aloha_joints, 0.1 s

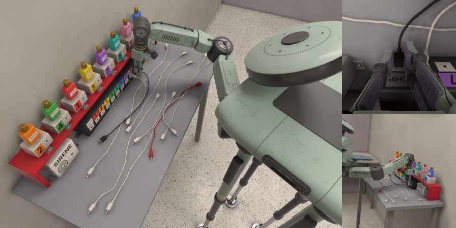R joints 44 100 -72 93 98 -100 27, 771 44 52, 13 6 -99, -41 91 0, 16. Torso joints 600. Base. Camera -11 538 894, 45 -40 -80, -67 -74 0
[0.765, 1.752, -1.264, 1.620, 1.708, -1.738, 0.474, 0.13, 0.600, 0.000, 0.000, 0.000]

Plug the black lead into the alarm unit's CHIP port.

[0.750, 1.750, -1.267, 1.598, 1.691, -1.720, 0.466, 0.00, 0.600, 0.000, 0.000, 0.000]
